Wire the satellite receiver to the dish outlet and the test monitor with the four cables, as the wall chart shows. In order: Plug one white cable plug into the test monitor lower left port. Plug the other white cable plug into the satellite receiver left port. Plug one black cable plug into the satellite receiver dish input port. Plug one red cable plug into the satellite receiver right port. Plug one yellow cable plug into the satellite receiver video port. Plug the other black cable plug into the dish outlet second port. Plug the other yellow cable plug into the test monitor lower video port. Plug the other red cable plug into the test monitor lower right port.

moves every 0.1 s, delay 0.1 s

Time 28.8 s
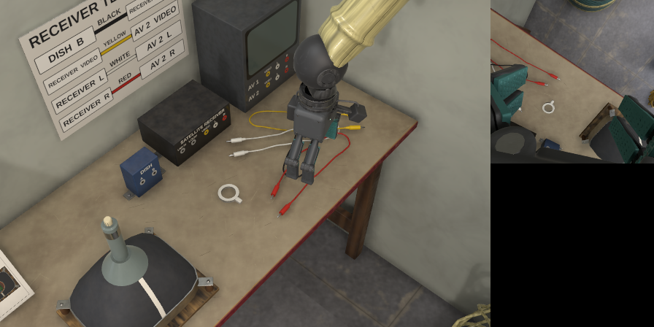C550 R525708427500600500457500410112e604559441

hold
B504500506
B515500521
R498501499 B526501538
B533501548
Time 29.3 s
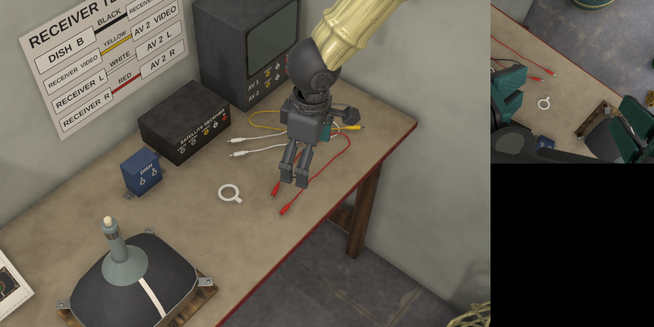C550 R516707420500600500462500407112e593559440

R497502498 B533501547
B527501540
B516501523
R503498501
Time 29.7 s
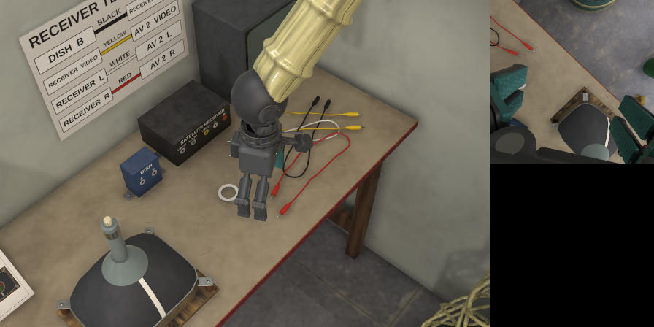C550 R499708406501600500473500404112e574560434

R503498502
hold
hold
hold
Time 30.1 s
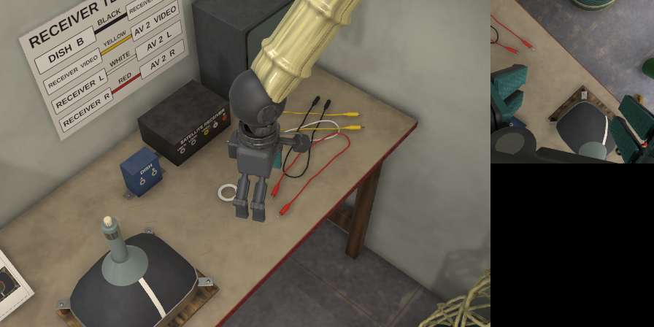C550 R499708407500600500473500404112e574559435

hold
hold
R500500501
R498501505500499500500
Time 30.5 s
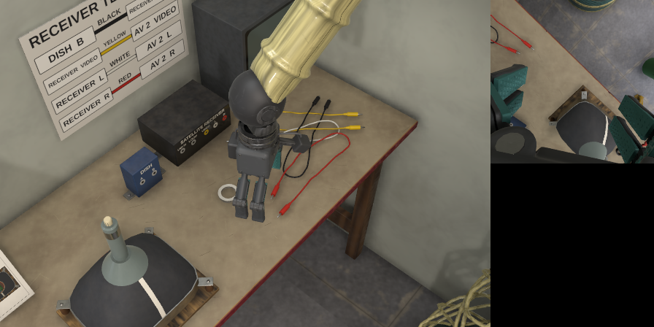C550 R499708407500600500473500404112e574560435

R496500513500498500500e499501505
R493500523500497500500e500501507
R491500532500496500500e500502511
R490501540499494500500e499502515
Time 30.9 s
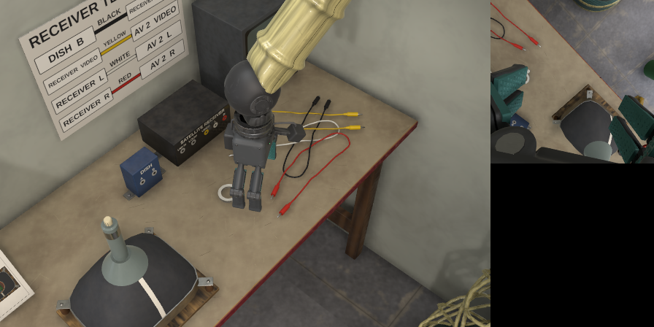C550 R497708416500600500477500403112e574560439

R490501547499493500500e499502517
R491502554500493500500e499503518
R492502559500493501500e500504519
R494503563501492501500e500504520
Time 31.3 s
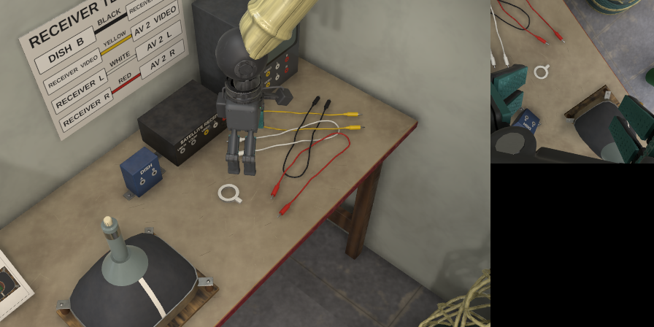C550 R493709443500600498490498401112e574562448

R497503566501491500500e500504520
R500504566501491500500e500505519
R503504565501491501500e501505519
R506504562501492501500e501504518
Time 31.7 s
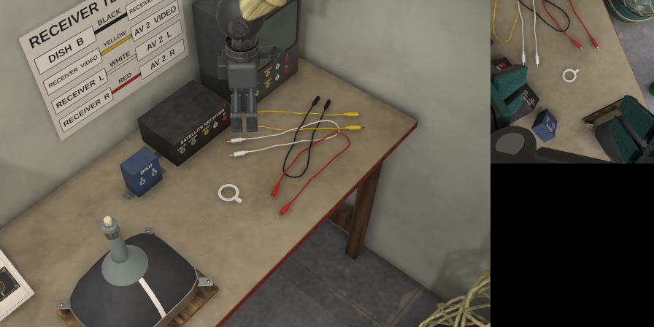C550 R493711469500600498503498400112e575564458

R509503558501493500500e501504516
R510504551502493500500e501504513
R509503544502494500500e501504511
R508502535501495500500e500503508
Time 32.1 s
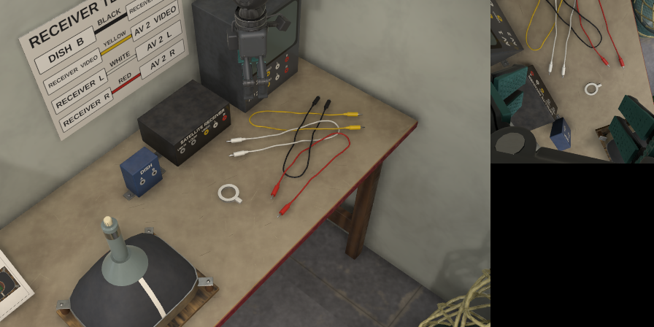C550 R498712492500600499513499401112e576566466

R507501525501496500500e500502505
R505501516e499501502
R502500507
hold
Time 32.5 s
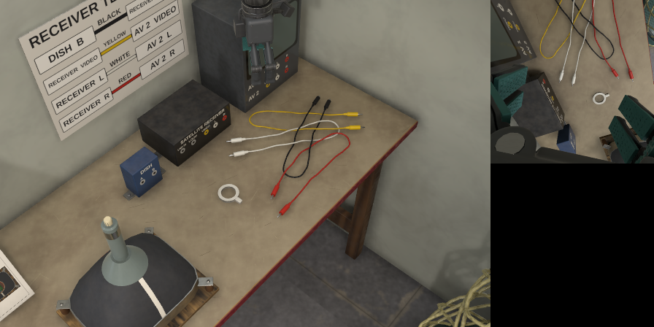C550 R500713500500600500517500401112e576566468

hold
hold
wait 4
R499499499
hold
